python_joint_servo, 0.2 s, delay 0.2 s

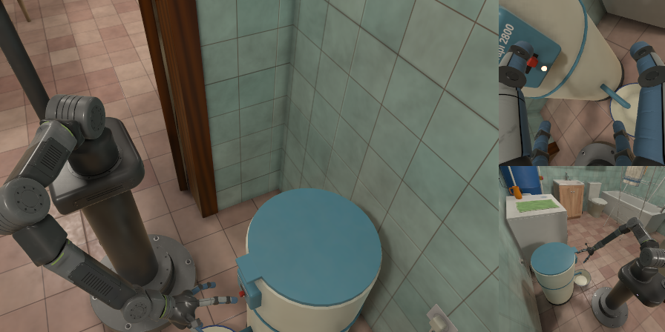R joints -54 -79 -146 95 47 23 37, 161 -510 592, 74 -25 -63, -59 21 -78, 150, tips 0 -86 147, 86 0 147, 0 86 147, -86 0 147. Camera 41 -925 1691, 33 59 -74, 87 -49 0
arm.servo_j([-0.940, -1.379, -2.541, 1.661, 0.821, 0.404, 0.644])
arm.gripper.move(0.150)
arm.move_thumb(0.000, -0.086, 0.147)
arm.move_index(0.086, 0.000, 0.147)
arm.move_middle(0.000, 0.086, 0.147)
arm.move_ring(-0.086, 0.000, 0.147)

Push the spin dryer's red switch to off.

arm.servo_j([-0.995, -1.464, -2.533, 1.591, 0.857, 0.368, 0.597])
